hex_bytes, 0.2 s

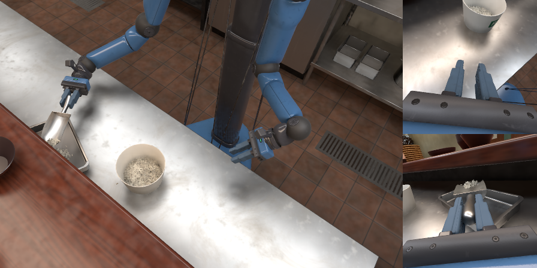R -464 937 758, -14 -2 -99, -99 -2 14, 21. L 162 878 515, -78 61 -10, -12 0 99, 24. Camera 1037, 5 83 56, 100 -6 0

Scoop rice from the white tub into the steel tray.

8267FC80A80A6D4727FFF800800800800800800BEB
